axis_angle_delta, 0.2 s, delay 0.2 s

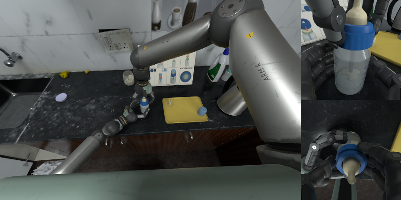R 535 20 115, -1 -1 -100, 20 -98 0, 48, tips 0 -33 144, 23 19 146, 0 33 146, -23 26 146. L 529 23 58, 65 -75 -9, -76 -65 0, 51, tips 0 36 145, 23 -32 146, 0 -33 146, -23 -33 146. Base. Head -2 54. Camera 128 -1 672, 59 -2 -81, -4 -100 0

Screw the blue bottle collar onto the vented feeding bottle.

right position: 0.0 0.0 0.0; rotation: 0.10 0.01 -0.99 2.3; gripper: 3.3; thumb: 0.0 2.6 -0.8; index: 0.0 -1.3 -0.4; middle: 0.0 -1.6 -0.3; ring: 0.0 -1.6 -0.4
left position: 0.0 0.0 0.0; rotation: 0.17 0.91 0.37 0.1; gripper: 3.6; thumb: 0.0 -2.8 -0.8; index: 0.0 1.5 -0.3; middle: 0.0 1.6 -0.3; ring: 0.0 1.5 -0.3
base: 0.0 0.0 0.0
